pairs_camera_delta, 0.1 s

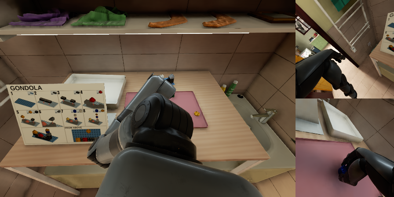R 1 53 742, 0 71 70, -66 -53 53, 23, tips 17 26 123, 25 66 125, 6 66 125, -13 40 64. L -507 197 150, 0 71 70, 96 19 -19, 96, tips 17 13 122, 29 -106 123, 6 -107 125, -18 -107 121. Base. Head -75 45. Camera 594, 0 -71 -70

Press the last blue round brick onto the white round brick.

R: position x=+16 y=-49 z=+15 rotation rx=-0.3 ry=+2.4 rz=+2.3 grip=-15 thumb thumb_x=+3 thumb_y=+28 thumb_z=-10 index index_x=-1 index_y=-16 index_z=-5 middle middle_x=+0 middle_y=-15 middle_z=-6 ring ring_x=+0 ring_y=+0 ring_z=-3 | L: position x=+0 y=+0 z=+1 rotation rx=-0.1 ry=+0.0 rz=+0.0 | base forward=+0 left=+0 turn_left=+0.0
